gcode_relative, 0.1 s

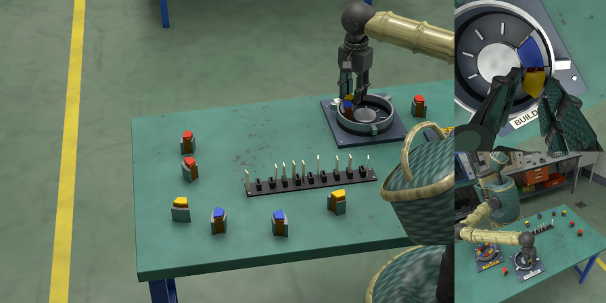R 806 -444 75, 0 1 -100, 97 25 0, 34. Base. Camera -492 737 1234, 68 -40 -61, -54 -84 -6

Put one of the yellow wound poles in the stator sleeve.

G91 G1 X-0.2 Y0.1 Z6.1 A0.0 B0.0 C0.0 S37.6
